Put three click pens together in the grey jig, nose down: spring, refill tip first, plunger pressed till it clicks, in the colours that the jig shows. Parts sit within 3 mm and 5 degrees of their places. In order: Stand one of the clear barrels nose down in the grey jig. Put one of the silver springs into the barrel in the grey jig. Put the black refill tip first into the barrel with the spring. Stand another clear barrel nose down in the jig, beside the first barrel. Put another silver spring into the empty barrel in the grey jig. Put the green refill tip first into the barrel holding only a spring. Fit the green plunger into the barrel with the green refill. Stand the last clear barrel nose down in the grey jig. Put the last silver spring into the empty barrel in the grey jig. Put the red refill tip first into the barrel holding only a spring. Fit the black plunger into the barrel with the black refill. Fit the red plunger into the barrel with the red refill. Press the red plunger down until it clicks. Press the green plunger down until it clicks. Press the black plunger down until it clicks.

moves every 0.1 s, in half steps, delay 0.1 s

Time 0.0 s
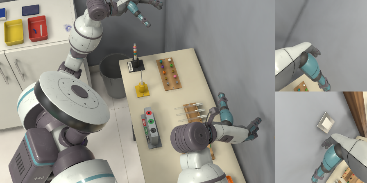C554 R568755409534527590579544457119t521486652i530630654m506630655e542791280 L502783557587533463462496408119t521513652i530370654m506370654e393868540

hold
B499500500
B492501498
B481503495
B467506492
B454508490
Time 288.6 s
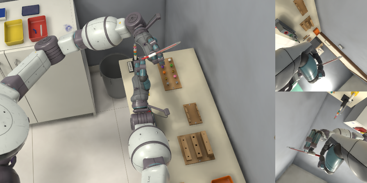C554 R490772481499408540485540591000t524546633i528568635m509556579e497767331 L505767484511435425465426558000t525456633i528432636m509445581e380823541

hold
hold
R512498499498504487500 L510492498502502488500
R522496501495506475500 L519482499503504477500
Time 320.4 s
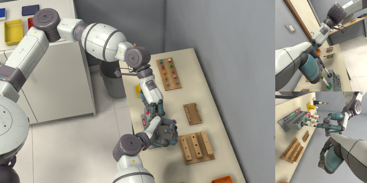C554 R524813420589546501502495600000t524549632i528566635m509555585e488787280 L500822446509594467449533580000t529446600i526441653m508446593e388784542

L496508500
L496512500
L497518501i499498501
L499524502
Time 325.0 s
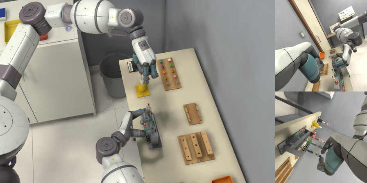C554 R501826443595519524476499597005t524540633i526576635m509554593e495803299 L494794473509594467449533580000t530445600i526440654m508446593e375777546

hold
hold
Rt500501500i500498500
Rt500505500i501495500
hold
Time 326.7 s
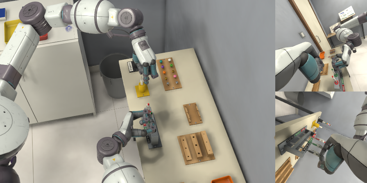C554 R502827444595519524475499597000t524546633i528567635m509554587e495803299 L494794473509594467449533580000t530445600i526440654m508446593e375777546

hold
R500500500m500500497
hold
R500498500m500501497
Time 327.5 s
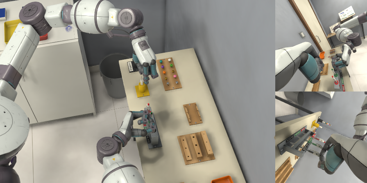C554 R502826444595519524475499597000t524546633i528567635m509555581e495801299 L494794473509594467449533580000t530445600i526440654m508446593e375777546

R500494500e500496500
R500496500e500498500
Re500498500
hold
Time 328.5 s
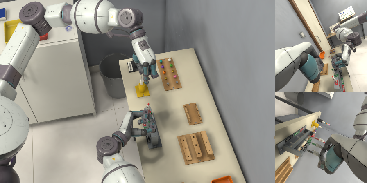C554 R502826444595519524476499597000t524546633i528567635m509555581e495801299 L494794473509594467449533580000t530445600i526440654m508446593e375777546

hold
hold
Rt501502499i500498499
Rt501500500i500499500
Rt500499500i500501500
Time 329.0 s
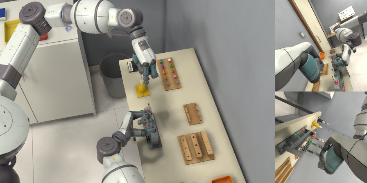C554 R502826444595519524475499597000t524546633i528567635m509555581e495801299 L494794473509594467449533580000t530445600i526440654m508446593e375777546

hold
Rt500498500i500503500m500500501
Rt500495500i499507500m500499506
Rt500493500i499509500m500499508
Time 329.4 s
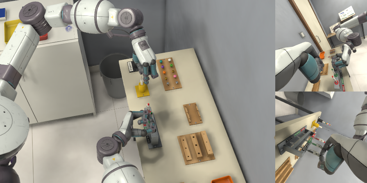C554 R502826444595519524475499597000t524545633i528569635m509555581e495801299 L494794473509594467449533580000t530445600i526440654m508446593e375777546

Rt500495500m500500508
Rt500498500m500500506
hold
Rm499500502
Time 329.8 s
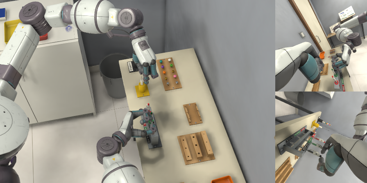C554 R502826444595519524475499597006t524539633i527577635m508554592e495801299 L494794473509594467449533580000t530445600i526440654m508446593e375777546

hold
Rm500500501
hold
R500496500
R496486498
R495476497
R494466494
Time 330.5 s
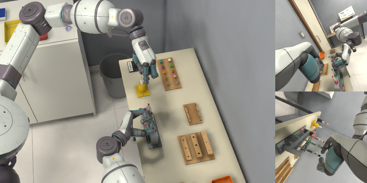C554 R501824443595519524476499597006t524539633i527577635m509554593e495800299 L494794473509594467449533580000t530445600i526440654m508446593e375777546

R497464489498502504500
R502462483499506506500
R514460474500508509500
R524460463501510512500e489460469
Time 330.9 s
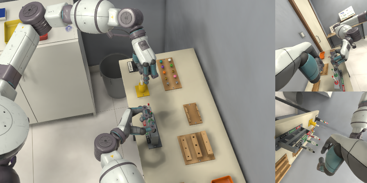C554 R501817441595522522478499598006t524539633i527577635m509554593e495796298 L494794473509594467449533580000t530445600i526440654m508446593e375777546

R535464455501512514500e485460460
R543474453500514516500e483468459
R556484451499516518500e483480452
R566490445500518521500e479482450
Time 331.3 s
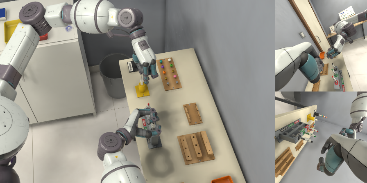C554 R510811430594533512488496599006t524539633i527577635m509554593e491788288 L494794473509594467449533580000t530445600i526440654m508446593e375777546

R568492446500518521500e480486453
R560492451501516519500e481482460
R546496461500512513500
R532494474500508509500
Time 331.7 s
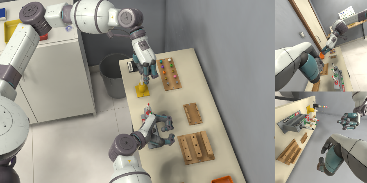C554 R521810420590544503499495600006t524539633i527577635m509554593e488786281 L494794473509594467449533580000t530445600i526440654m508446593e375777546

R517500486499504506500
hold
hold
hold
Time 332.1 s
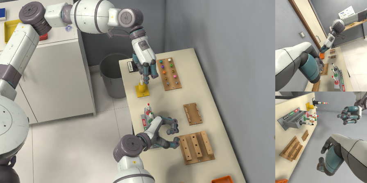C554 R525810417588547501502495600006t524539633i527577635m509554593e487784278 L494794473509594467449533580000t530445600i526440654m508446593e375777546

hold
hold
hold
hold
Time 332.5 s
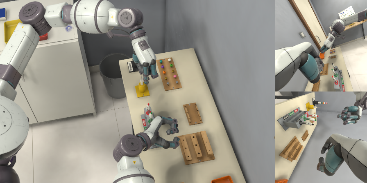C554 R524810417588547501502495600006t524539633i527577635m509554593e487784278 L494794473509594467449533580000t530445600i526440654m508446593e375777546

hold
hold
hold
hold
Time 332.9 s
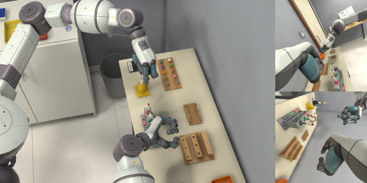C554 R524810417588547501502495600006t524539633i527577635m509554593e487784278 L494794473509594467449533580000t530445600i526440654m508446593e375777546

done
